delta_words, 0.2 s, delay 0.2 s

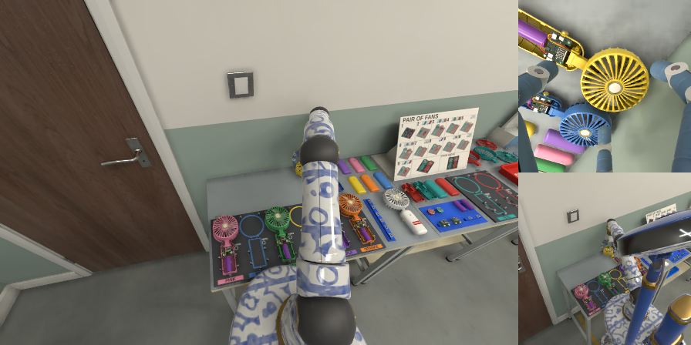R 233 654 673, 1 100 -1, -21 1 98, 107, tips 0 -62 146, 53 31 147, -53 30 146. Base. Camera 730, 0 73 69, 100 0 0

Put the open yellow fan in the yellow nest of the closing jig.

R right 5 down 6 away 5 tipaway 0 open 1t500500500i500499500m500500500 B500500500
